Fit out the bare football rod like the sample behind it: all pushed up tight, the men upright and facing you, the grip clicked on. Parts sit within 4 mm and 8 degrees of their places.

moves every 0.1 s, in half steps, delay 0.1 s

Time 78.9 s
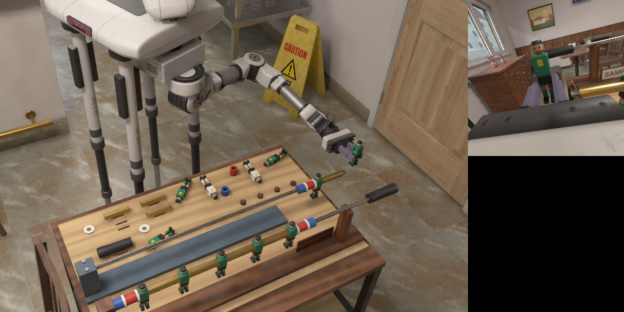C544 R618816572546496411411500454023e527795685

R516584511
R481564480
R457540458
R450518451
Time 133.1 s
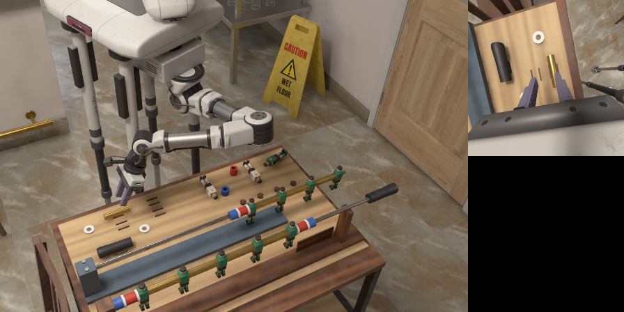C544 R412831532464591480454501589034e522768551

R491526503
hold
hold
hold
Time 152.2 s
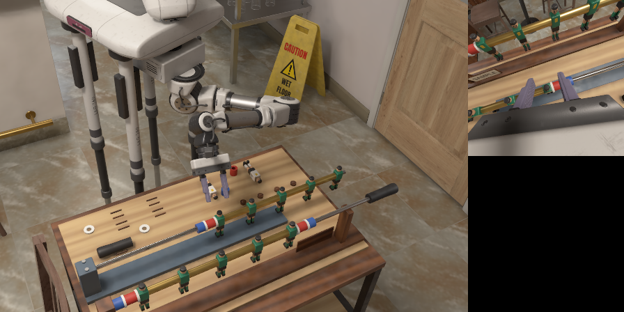C544 R488799506522570432406498467046e551779591

R369534507502504498500e443462382
R370538514500504498500e432444389
R373546520500504498500e421426397
R376556525e408438397
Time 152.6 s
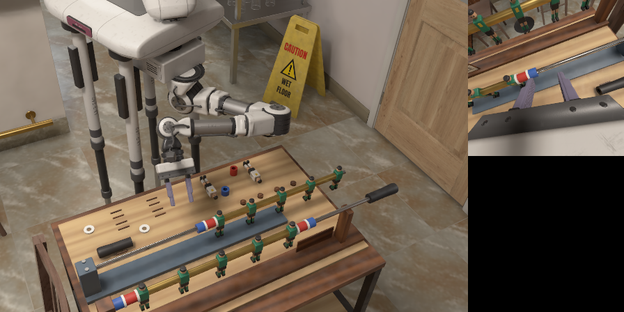C544 R462807508522570432405500470046e538769568

R384568526502502498500e398460397
R394578528e391474404
R414588526e403502418
R435594521e422534434
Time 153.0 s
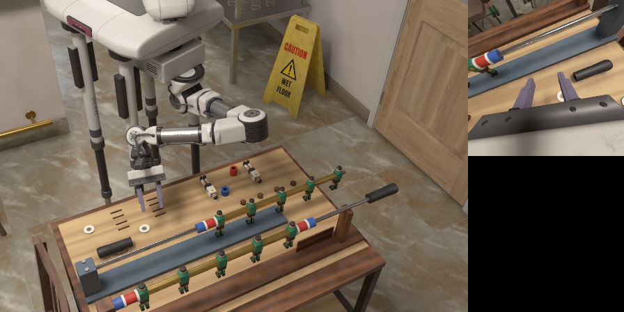C544 R441822514522570432405502470046e517763548

R463584514e451544457
R485562505
R498532502
R500514502
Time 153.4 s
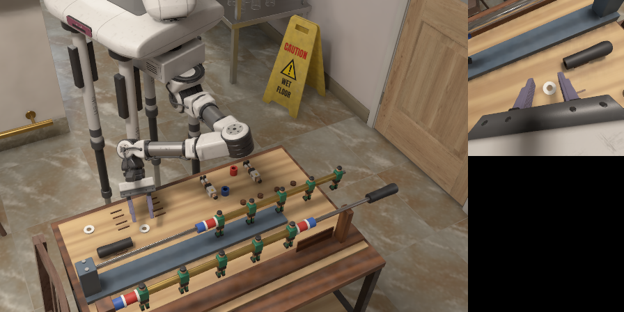C544 R436835516522570432405501470046e510770542

hold
hold
R502520500
R502542500
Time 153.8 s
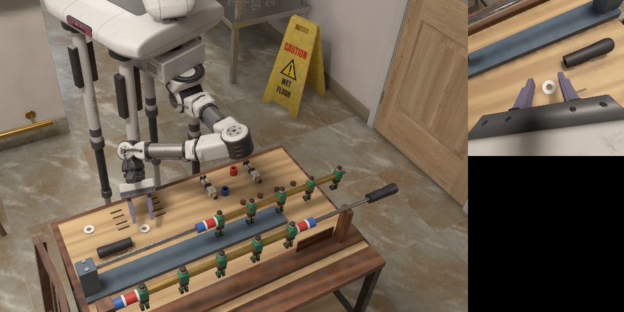C544 R436837516522570432404501470046e510771542

R500552500
R500542500500500500460
R500526500500500500460
R500512500500500500460
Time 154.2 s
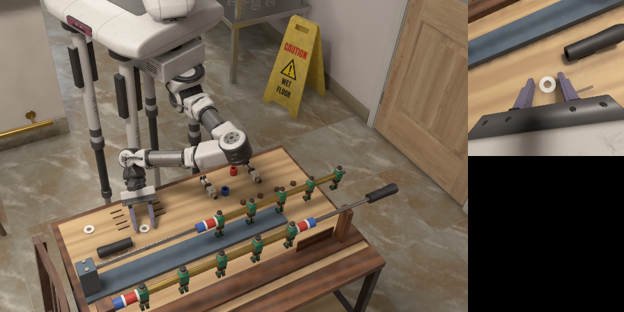C544 R437845516522570432405501470046e509776541

hold
hold
R500500500500500500466
hold
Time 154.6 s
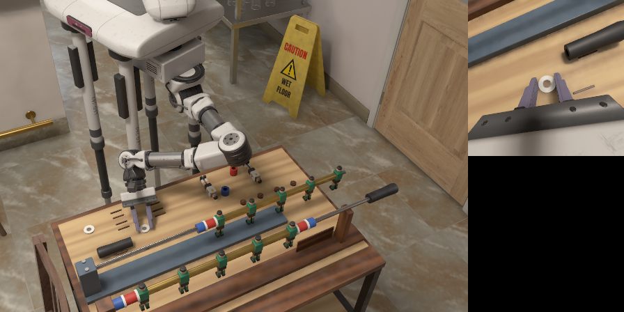C544 R437846516522570432405501470033e508776541

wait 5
R500476500
R502452498
R514430492
R530422481497498504500e542446538
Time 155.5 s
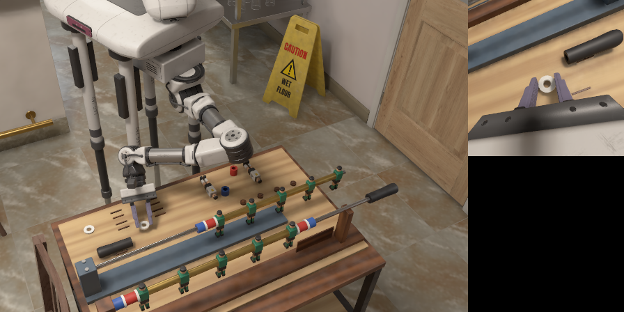C544 R437837515522570432404501470033e511772543

R557418465496488511500e571454559
R579418455492478521500e588472576
R597424454491466531500
R607430458487460538500
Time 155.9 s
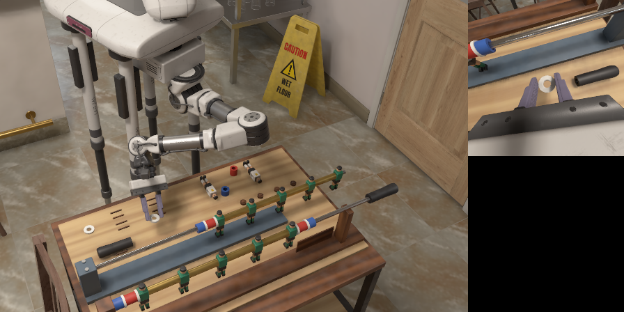C544 R452821507522571433410487458033e528765557

R614436463485456542500
R617442468485454542500
R622450477486454542500
R625454483488454543500
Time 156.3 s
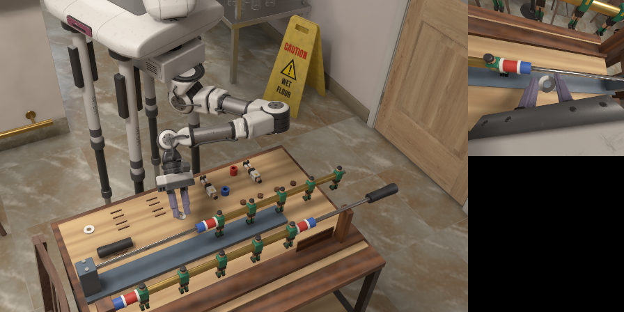C544 R475809501522571433436459435033e545772578

R627460492492452545500
R628466500498452544500e537540590
R628472508507458542500e526530582
R629476517514466537500
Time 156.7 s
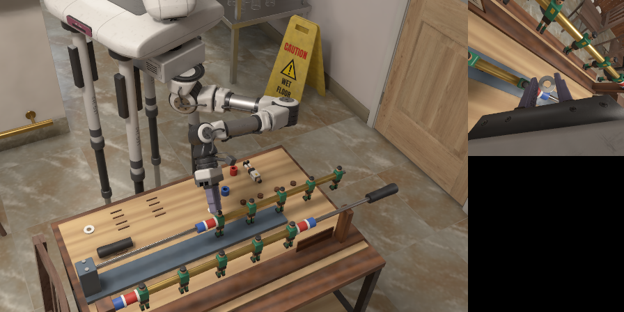C544 R501802500520576439475444421033e553780597

R628482522518478527500
R627484528519490520500
R626488534513498517500
R625492538507502517500
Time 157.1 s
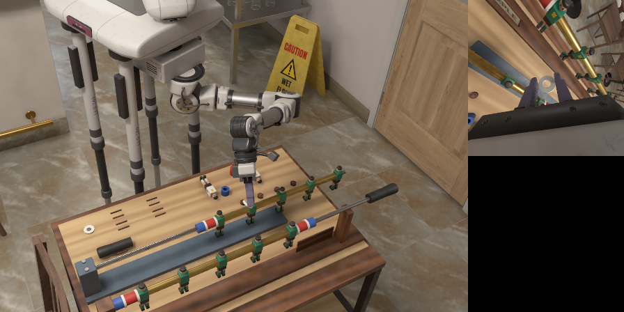C544 R527799506512586450492451413033e555784611

R622496544499506518500
R620496545493506519500
R617500549482506521500
R615502553473506524500
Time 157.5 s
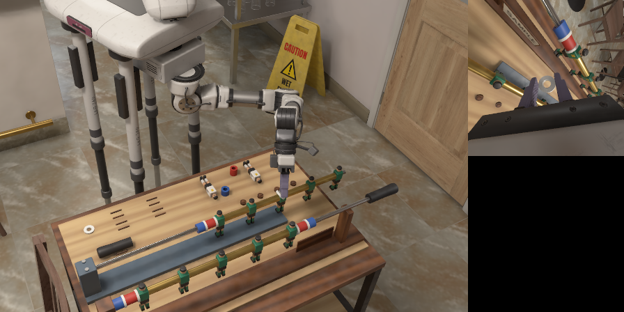C544 R551798515498584446496446416033e555793625

R612504556465508526500e479590561
R610504558459508527500e473594548
R607506561452506528500e469594537
R604506565450506530500e467586525
